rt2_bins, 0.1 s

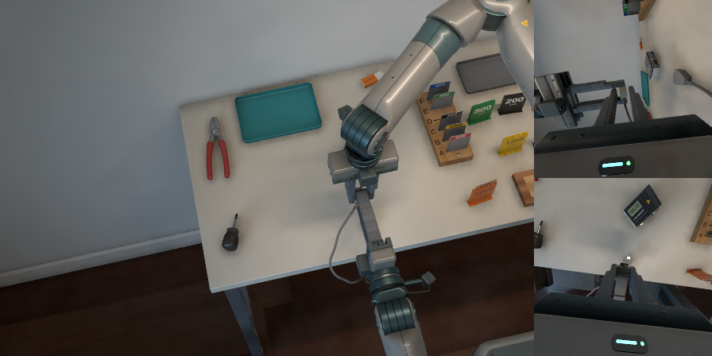R 450 -479 138, 0 0 -100, -100 0 0, 30. L 449 -465 133, -1 -100 -2, 0 2 -100, 27. Camera 665 144 1473, -2 -47 -88, -98 20 -8

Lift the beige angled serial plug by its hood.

0 128 128 128 128 128 128 215 128 127 128 128 128 128 201
